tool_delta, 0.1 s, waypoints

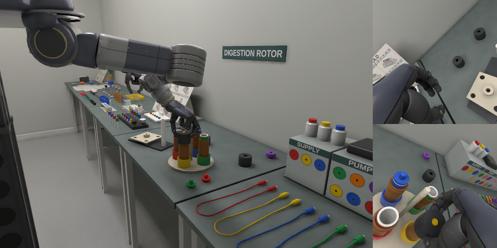R -11 318 924, 0 100 1, 100 0 -2, 45, tips 13 17 124, 24 76 125, 7 76 124, -10 43 56, -22 42 51. L -267 213 1313, 0 100 0, -93 0 -36, 23, tips 15 -28 124, 24 -66 125, 6 -66 125, -10 -40 66, -22 -39 60. Base. Camera 1245, 0 29 96, 100 1 0

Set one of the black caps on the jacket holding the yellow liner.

R498500506500498580485t505531493i499486498m499486497r500499500l501500500 L500500500500500500499t500500500i500501500m500500500r500500500l500500500 B500500500
